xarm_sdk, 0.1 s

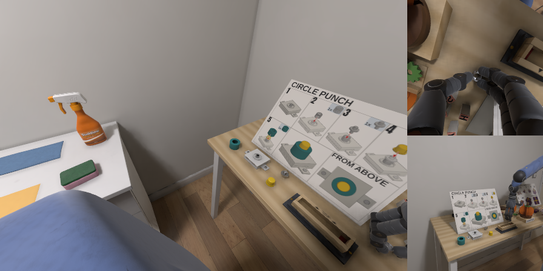R 532 -150 846, 1 0 -100, -20 98 0, 9, tips 0 -16 176, 15 16 178, -15 15 178. Base. Camera 110 61 1286, 50 59 -63, 76 -65 -1
arm.set_servo_cartesian([531.9, -150.0, 846.2, -179.9, 0.3, -168.3])
arm.set_gripper_position(49)
arm.move_thumb(0.0, -16.0, 175.9)
arm.move_index(15.2, 15.7, 177.7)
arm.move_middle(-15.2, 14.8, 177.5)
base.move(0.0, 0.0, 0.0)

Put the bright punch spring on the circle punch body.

arm.set_servo_cartesian([531.9, -149.3, 866.1, -179.9, 0.3, -168.4])
arm.set_gripper_position(0)
arm.move_thumb(0.0, -9.3, 173.2)
arm.move_index(15.2, 9.9, 175.7)
arm.move_middle(-15.2, 10.7, 175.9)
